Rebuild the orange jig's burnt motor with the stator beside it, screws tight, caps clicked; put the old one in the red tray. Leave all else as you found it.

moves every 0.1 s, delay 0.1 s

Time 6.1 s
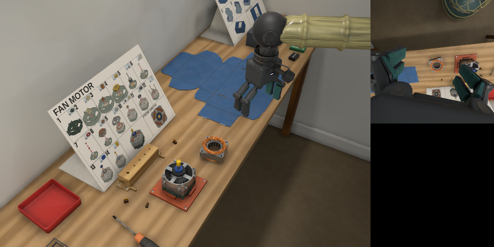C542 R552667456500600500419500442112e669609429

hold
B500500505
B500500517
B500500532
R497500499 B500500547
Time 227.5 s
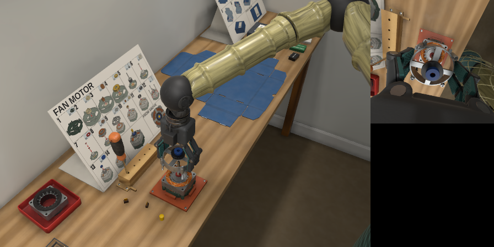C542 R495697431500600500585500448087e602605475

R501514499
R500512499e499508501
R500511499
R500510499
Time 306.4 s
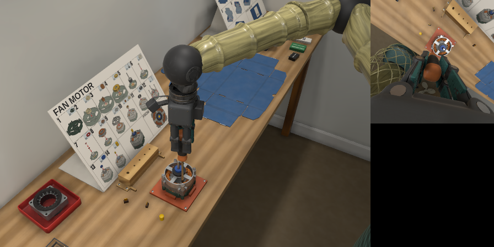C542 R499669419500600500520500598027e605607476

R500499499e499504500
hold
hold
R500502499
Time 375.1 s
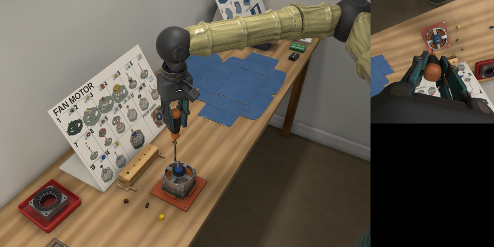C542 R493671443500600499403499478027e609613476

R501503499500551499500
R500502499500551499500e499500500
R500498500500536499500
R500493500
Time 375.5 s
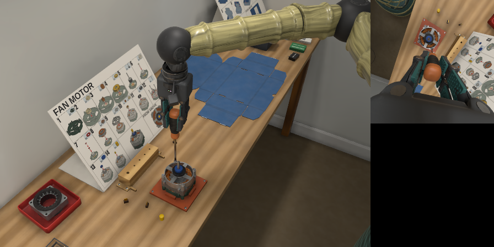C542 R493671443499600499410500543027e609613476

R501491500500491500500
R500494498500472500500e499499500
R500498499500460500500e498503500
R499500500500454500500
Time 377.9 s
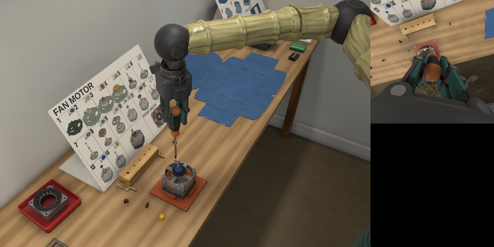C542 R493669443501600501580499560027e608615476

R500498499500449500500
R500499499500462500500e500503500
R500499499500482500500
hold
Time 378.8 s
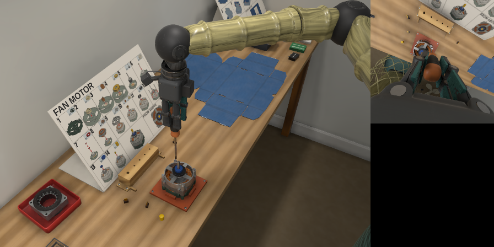C542 R493670443500600501538499592027e608616476

R500506499500503500500
R500503499500521500500
R500502499500540500500e499502500
R500502500499549500500
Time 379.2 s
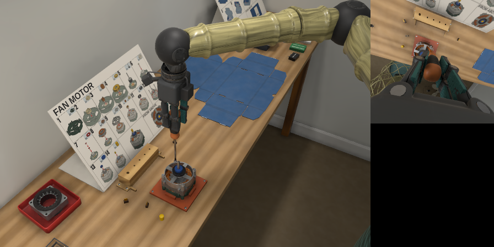C542 R493671442500600501564499577027e608616476

R500502500499550500500
R500502500500550500500e500499500
R500502499500551500500
R500502500500551499500e499501500
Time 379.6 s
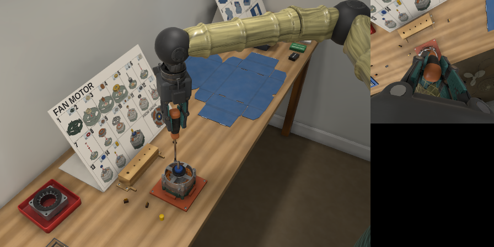C542 R493671443501600500599499512027e608615476

R500502500499551500500
R500502500500551500500e499503500
R500502500500551500500
R500502500500551499500
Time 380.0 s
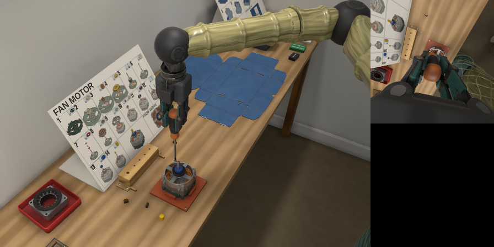C542 R493671443501600500580499440027e608615476

R500502500499551500500e502500500
R501502499500551500500
R501502499500551500500e501502500
R500502500499550499500
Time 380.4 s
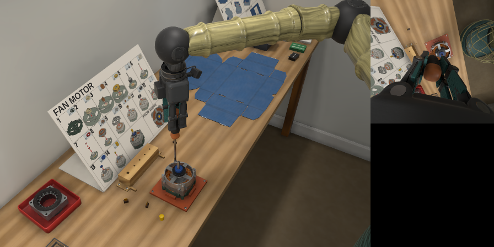C542 R493671443500600499517499401027e609615476

R500502500499551499500e500501500
R500502499500551499500
R501502499500551500500e501502500
R501502499499551500500
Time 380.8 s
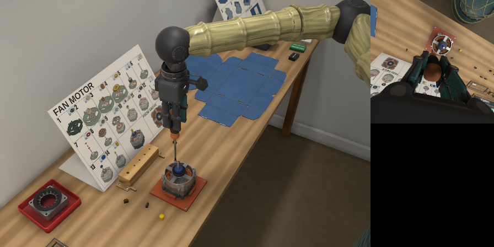C542 R493671443500600499445499417027e609615476

R500502499499552500500
R500502499499552499500e500501500
R499502499499552499500
R500502499499552499500e500500500
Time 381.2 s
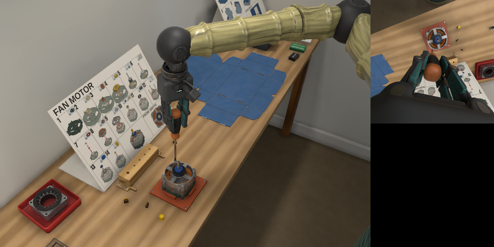C542 R493671443499600499403499477027e609614476

R500502499500552500500
R500502499500553500500e500501500
R500502499499538500500
R500502499499518500500
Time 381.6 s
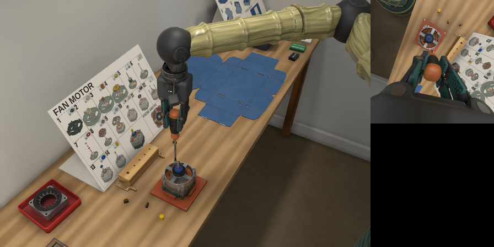C542 R493671442499600500409499542027e609614476

hold
hold
R500501500500496499500
R500500500500491499500
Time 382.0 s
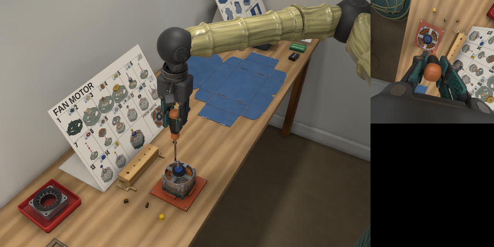C542 R493671442499600500409499542027e609614476

R500495500500492500500
R500490499
R500488499
R500489499
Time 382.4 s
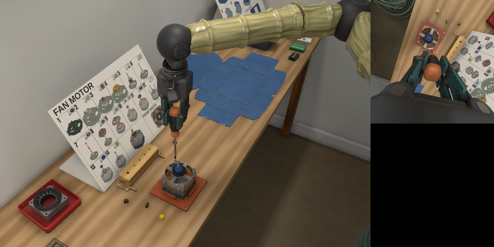C542 R493668443499600499407499536027e610612476

hold
hold
R500499499
hold
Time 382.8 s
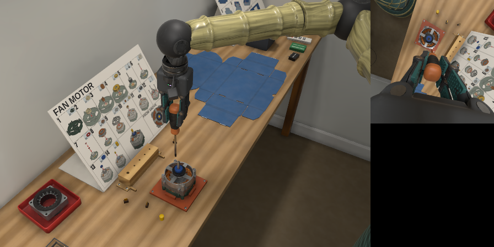C542 R493666443499600499407499536027e610612476

hold
hold
R497494500500496500500e497501500
R493489500499491500500e494500500
R485495499499482500500e487502500
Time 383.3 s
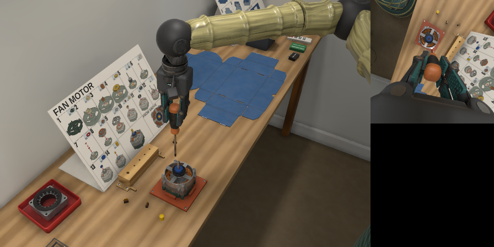C542 R493664443499600499405499532027e608612476

R478505499499472501500
R472512499499465501500
R470512500498461502500e474505498
R469512500498460503500e473507497
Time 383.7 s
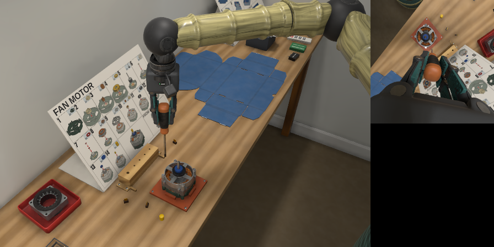C542 R482667443499600496401499488027e598613476

R469512500499460503500e474509497
R469512499499460504500e473507496
R469512499499460504500e476506496
R472512499499463504500e475508495
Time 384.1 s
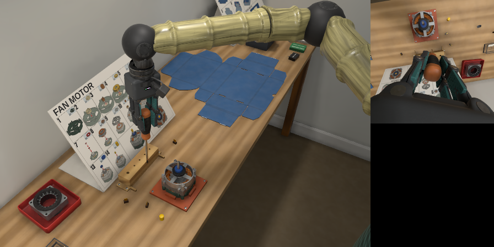C542 R469672443498600492426493434027e586616474

R475510500499467504500e479508496
R481507500499476504500e485506496
R488504500500484503500
R495502499500492501500
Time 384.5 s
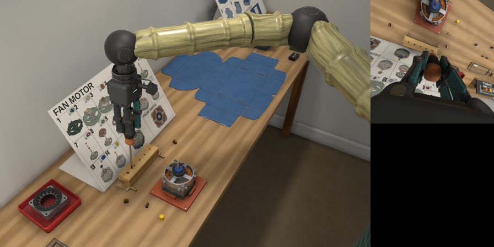C542 R459677443498599489461489409027e579619472

hold
R500500499500500500500
hold
R500501499
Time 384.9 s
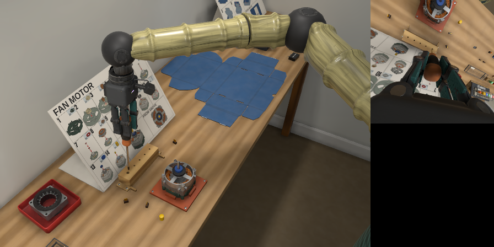C542 R458677443497599489465489407027e578619472

R500507499500500501500
R500513498
R500516498
R499517498
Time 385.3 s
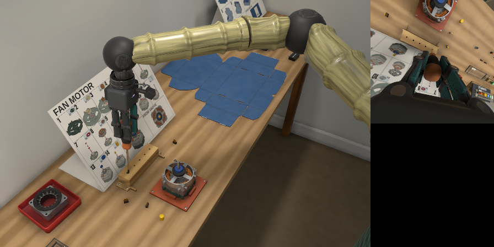C542 R458682442497599489466488407027e578620472

R499516498e498508500
R499514498501501500500e498509499
R500509498
hold
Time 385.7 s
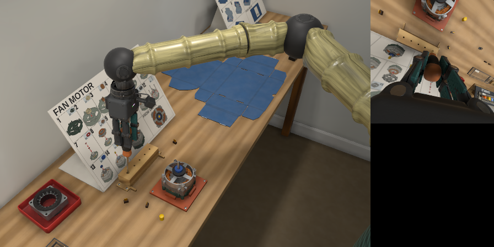C542 R458688442496599489465489407027e578623472

hold
hold
R500501500500500500540
R500501500500500500540
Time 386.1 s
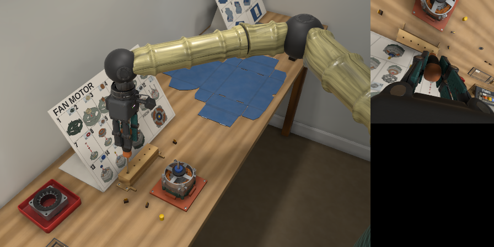C542 R458688442496599489465489407029e578623472

R500501500500500500540
R499499499500500500524
hold
R500499499
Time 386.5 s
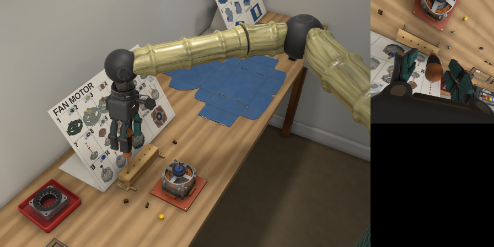C542 R458688442496599489465489407072e578623472

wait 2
R500499500500498500500
R500500500499493502500
R500500499499486504500
R501500500499477506500e508504502
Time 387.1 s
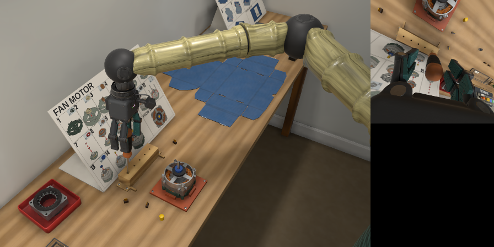C542 R458688442495599488472487405072e579623472

R501500500498471508500
R500502500498468509500e510509502
R500502500498467510500
R500502500498467511500e511510502
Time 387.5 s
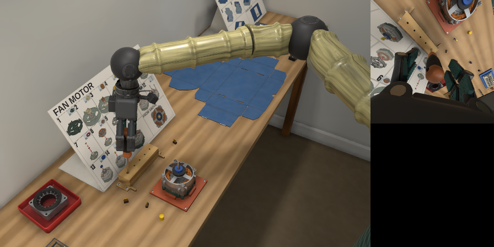C542 R458689442490598482517484403072e583626473

R501502500497468512500
R501503501494470514500
R501504502491470516500e516517502
R502506503488473517500e516523501
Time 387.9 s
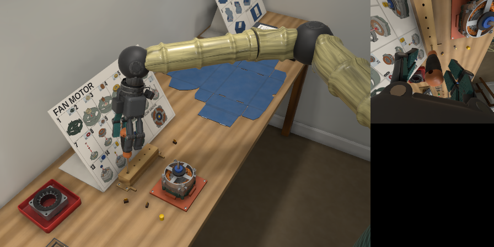C542 R458690442482593469563486423072e589632474

R501507503486476518500e515525500
R501508504483478519500e513529498
R501509504482481519500
R501507504484487516500
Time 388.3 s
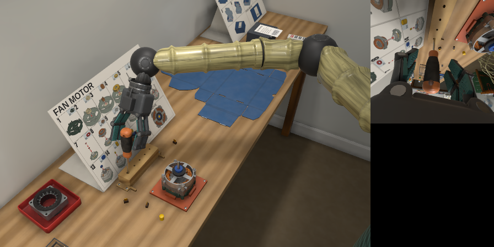C542 R459693444475577442588494453072e594643473

R501505502487492511500
R501502501492496506500
R500501499
hold
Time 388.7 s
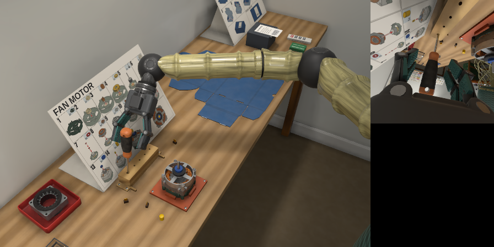C542 R459695445471563428593501464072e595649473

hold
R500500498502498500478
R500499497504495500500
hold
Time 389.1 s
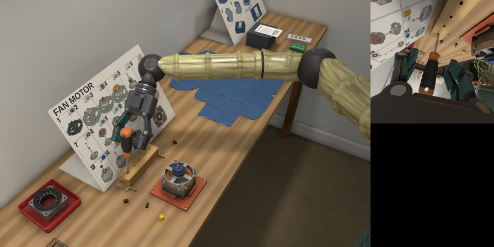C542 R459695445473564428594501466069e594648473

hold
hold
R500500499500500500460
R500500499500499500460
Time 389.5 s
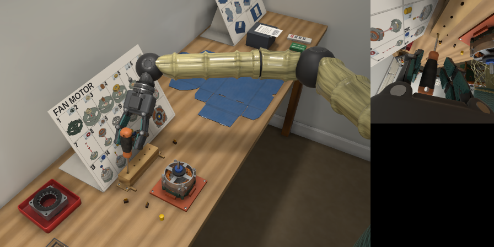C542 R459695445474565429595502468047e593648473

R500500499500499500462
hold
hold
hold
R500491499
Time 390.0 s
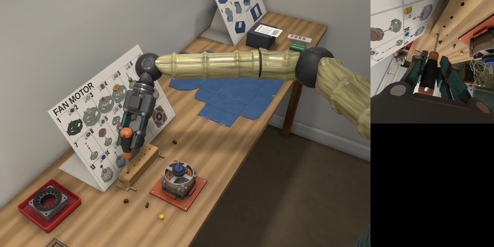C542 R459695445475565428595502469031e593648472

R501481500e503496501
R501472500e502492502
R501467499501500500500e501487503
R502463491507498504500e506483504
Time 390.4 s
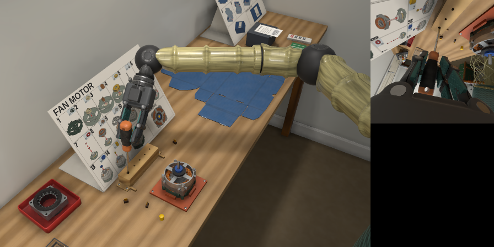C542 R460684445475566429595502469031e594644473

R505466481513496508500e511483504
R507484470520493512500e515484504
R509507463525490514500e514490503
R509520460528489514500e512495502
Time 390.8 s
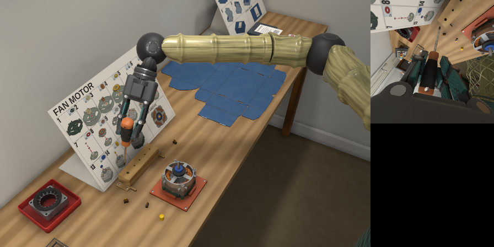C542 R462678433470579447595525482031e599638475

R510524460529488513500e506496501
R510524461529487511500e498497500
R510525460530487510500e491500499
R509525460530487508500e483503498
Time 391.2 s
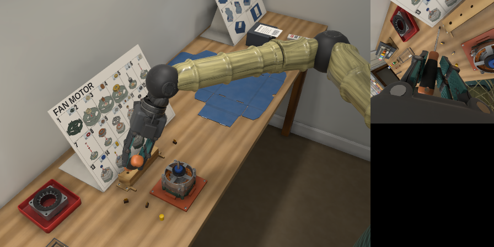C542 R466689416462590479589542516031e599637475

R510525460530487507500
R509525460531487505500
R509525460532487504500e455511490
R509525460532487502500e447513486
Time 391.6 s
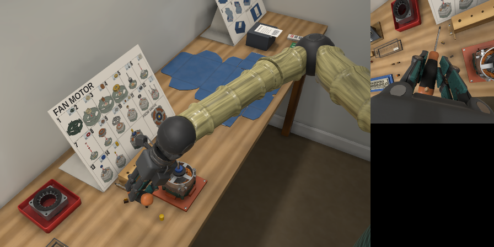C542 R471700399455588513579533551031e585640473

R509526461532488500500e439514481
R509530463530490499500e436517476
R508535468526492498500e441520473
R505533479517495498500
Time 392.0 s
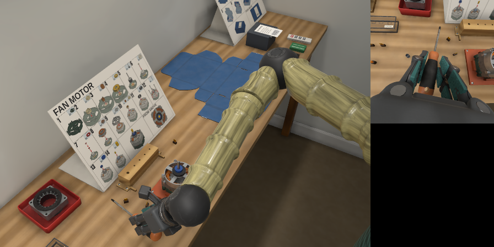C542 R474713383450576541569506573031e560647463

R502526491508498499500e476505487
R501514498
R501505500
hold
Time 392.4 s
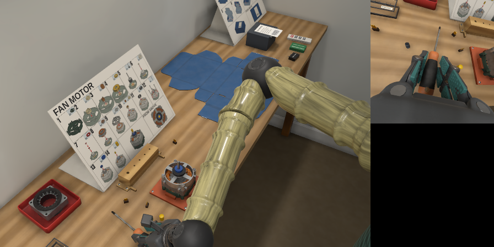C542 R475720381450574545567500574031e554648460

R500500500
hold
hold
R500504499501500500500e495497498
R500508499502500500500e491494497
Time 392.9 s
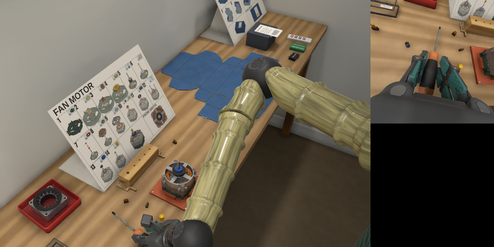C542 R475721381450574546567500574031e553648460

R500510499e491495496
R500509500501500500500e492494497
R500505500e495496498
Re498499499
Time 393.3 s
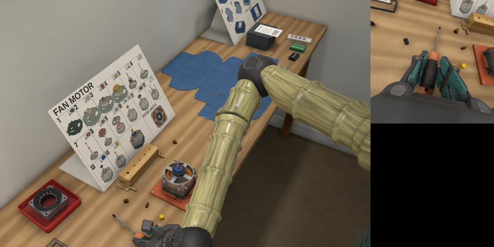C542 R475724381450573547567498574031e550646459

hold
hold
R500500500500500501527
hold
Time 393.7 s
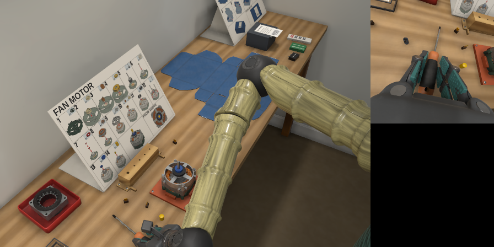C542 R475725381450573547567499574031e550646459

R500500499500500500500
hold
hold
hold
R501498499
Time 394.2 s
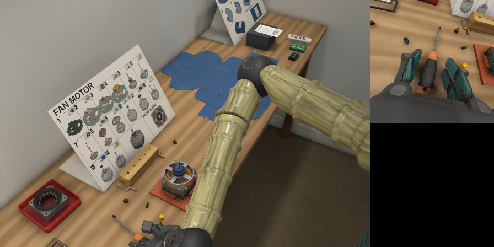C542 R475725381450573547567499574058e550646459

R506491494e493488498
R512484489e486474497
R514480487e482468494
R513481488e483471493
